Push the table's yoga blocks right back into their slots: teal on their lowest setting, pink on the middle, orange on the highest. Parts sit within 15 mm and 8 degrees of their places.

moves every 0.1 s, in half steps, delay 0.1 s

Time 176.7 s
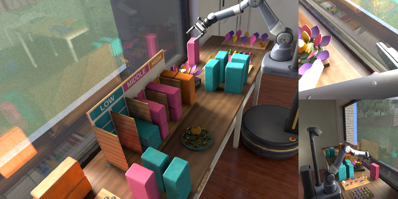C537 R560698713418553479457466583105e678636692

R539518567511468496500
R540518564509468497500
R540520564509468497500
R541520566512468498500
R542522570512468498500
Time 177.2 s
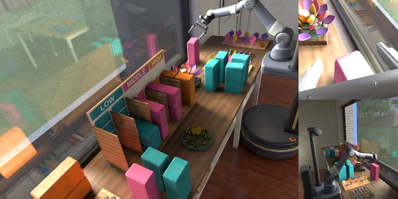C537 R570704732429559461433460562105e676646707

R539524567510470498500
R528522554508476499500
R516516537507484502500
R508506516
R503500503
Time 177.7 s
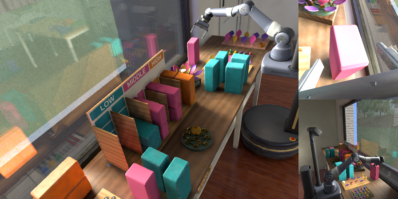C537 R577710746439563452421456543105e674658718

R501498497
hold
hold
hold
R501498497
hold
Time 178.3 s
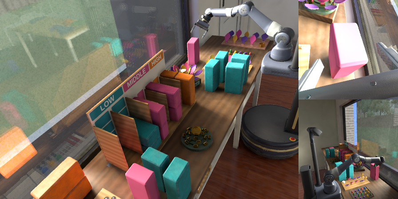C537 R577710746439563452421456543105e674658717

R501498497
hold
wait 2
R492512495502500499500
R483528489
R475538484
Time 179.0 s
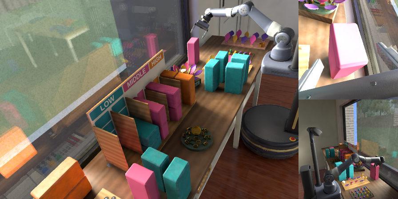C537 R576712745439564452421456542105e672660717

R471542479
R470540477
R474532480
R480520486
R492512490500500500496
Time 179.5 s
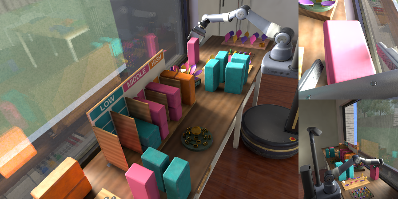C537 R568722740439564452421456542105e667666716

R507506491
R521500488501500502494
R532500482
R539500479500500500497
R541502479
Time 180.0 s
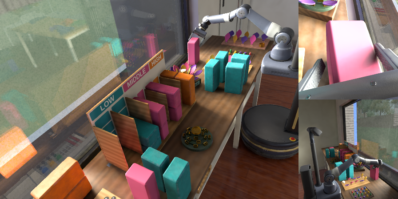C537 R571724737439563453421455542098e669661714

R539504479499500498496
R541504479
R541502479500500500497
R541500479
R537500480500500500496
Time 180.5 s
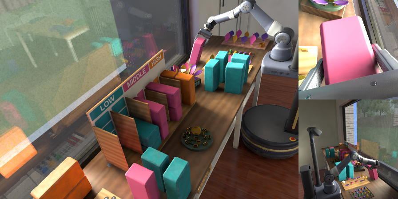C537 R581725731439563453421456543088e675650711

R530500483
R523500487
hold
R506498498
hold
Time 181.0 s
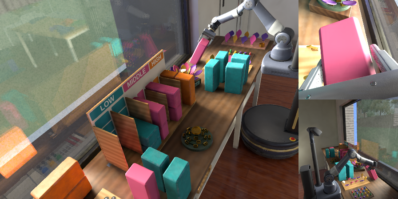C537 R588726728439563453421456543084e679645709

R502498499500500500468
hold
hold
hold
hold
hold
